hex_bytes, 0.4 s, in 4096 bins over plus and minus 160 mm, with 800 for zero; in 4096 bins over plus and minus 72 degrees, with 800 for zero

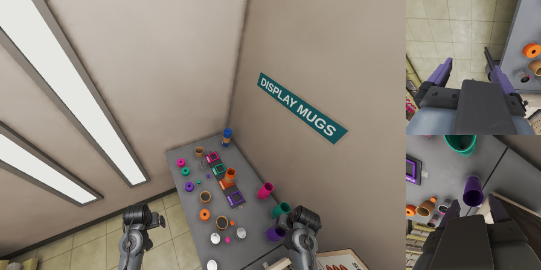R 365 804 133, 0 100 0, 87 0 -49, 68. L -231 789 142, 0 100 0, 97 0 25, 94. Base. Head -15 48. Camera 1798, 0 75 67, 100 0 0

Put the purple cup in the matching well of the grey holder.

8047FD9D2800800800462800800800800800800000800800800800800
